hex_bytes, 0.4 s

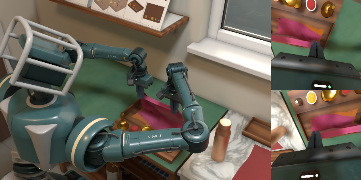R 151 833 960, 3 100 4, -80 0 60, 2. L 9 833 1070, 4 100 4, -79 1 61, 2. Base. Camera 983, -1 60 80, 100 2 0

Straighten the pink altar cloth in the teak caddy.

8497F14D48147C080EF978478124CB7F67BA7F6FF8800800800
